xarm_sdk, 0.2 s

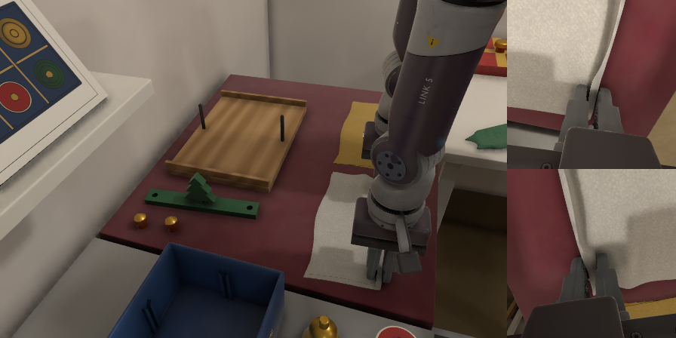R 317 -117 14, 0 1 -100, 100 4 0, 13. L 310 74 13, 0 1 -100, -100 -4 0, 12. Base. Camera 350 473 533, 27 -72 -64, -95 -30 -6
right.set_servo_cartesian([316.6, -116.9, 13.8, -179.9, -0.3, 92.3])
right.set_gripper_position(115)
left.set_servo_cartesian([309.6, 74.4, 13.5, -179.9, 0.4, -88.0])
left.set_gripper_position(106)
base.move(0.0, 0.0, 0.0)

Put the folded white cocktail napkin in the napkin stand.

right.set_servo_cartesian([323.6, -116.9, 12.2, -180.1, -0.2, 92.3])
right.set_gripper_position(63)
left.set_servo_cartesian([316.5, 74.6, 11.3, -180.1, -0.1, -88.0])
left.set_gripper_position(54)
base.move(0.2, -0.1, 0.0)
